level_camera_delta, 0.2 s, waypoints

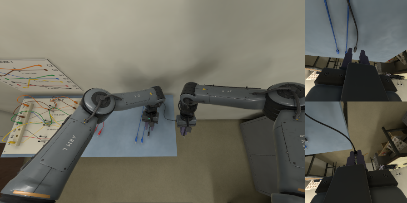R 179 744 101, 4 87 -49, 100 0 7, 10. L -19 815 139, -7 87 -49, 99 0 -15, 26. Base. Head 0 69. Camera 861, 0 93 36, 100 0 0

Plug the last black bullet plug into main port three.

R500500500500500500490 L495516479500500500500 B500500500 E501500
